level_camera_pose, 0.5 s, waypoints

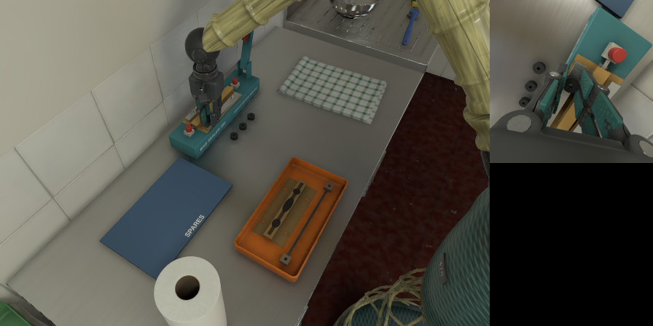R -106 740 767, 0 100 -1, -94 0 34, 21. Base. Camera 832, -1 78 62, 100 1 0
R473685442500600499406500534021 B500500500

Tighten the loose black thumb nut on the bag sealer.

R473685442500600500459500591014
